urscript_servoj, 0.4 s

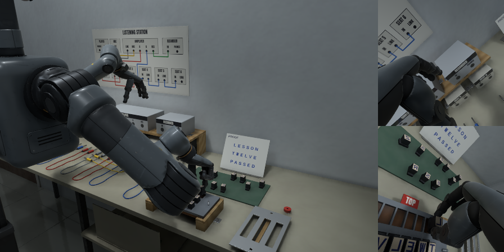R joints 11 55 -45 118 8 -83 66, 487 -271 89, -12 -22 -97, 97 -25 -6, 6, tips 17 30 123, 25 62 125, 6 44 67, -13 41 59. L joints 40 46 -27 121 38 -97 51, 583 169 345, 0 0 -100, -100 0 0, 96, tips 17 13 122, 29 -106 123, 6 -107 125, -18 -107 121. Torso joints 726. Base. Camera -225 -776 607, 75 59 -31, 61 -79 -1
servoj([0.1946, 0.9514, -0.7902, 2.0670, 0.1449, -1.4415, 1.1605]) # right
rq_move(238) # right
set_thumb([0.017, 0.030, 0.123]) # right
set_index([0.025, 0.062, 0.125]) # right
set_middle([0.006, 0.044, 0.067]) # right
set_ring([-0.013, 0.041, 0.059]) # right
servoj([0.6897, 0.8044, -0.4736, 2.1084, 0.6645, -1.7006, 0.8849]) # left
rq_move(0) # left
set_thumb([0.017, 0.013, 0.122]) # left
set_index([0.029, -0.106, 0.123]) # left
set_middle([0.006, -0.107, 0.125]) # left
set_ring([-0.018, -0.107, 0.121]) # left
set_torso([0.726])
set_base([0.000, 0.000, 0.0000])

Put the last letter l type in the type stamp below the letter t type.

servoj([0.2000, 0.9311, -0.8062, 2.0363, 0.1292, -1.4299, 1.1660]) # right
rq_move(255) # right
set_thumb([0.018, 0.035, 0.122]) # right
set_index([0.025, 0.057, 0.123]) # right
servoj([0.6894, 0.8046, -0.4732, 2.1070, 0.6651, -1.6993, 0.8839]) # left
set_base([0.000, 0.000, 0.0001])
